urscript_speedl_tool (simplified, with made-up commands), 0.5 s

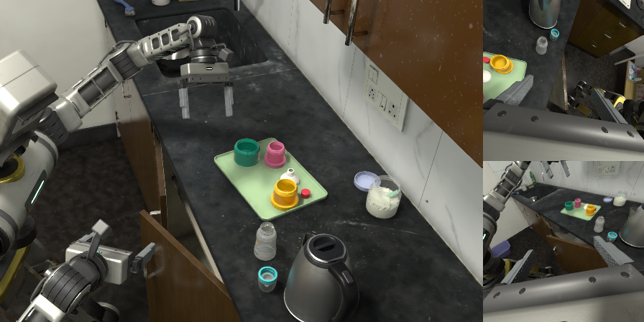R -200 906 808, 27 43 86, 96 -5 -28, 110. L -50 886 1227, 10 79 -61, -87 -22 -44, 110. Base. Camera 1207, 2 65 76, 100 -4 0

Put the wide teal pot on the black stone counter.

right: speedl(in_tool([-0.061, 0.079, 0.287, -0.03, 0.03, 0.06]), a=5)
right: rq_move(19)
left: speedl(in_tool([-0.203, -0.222, 0.082, 0.93, -0.08, -0.90]), a=5)
left: rq_move(23)
set_base([0.000, 0.000, 0.000])
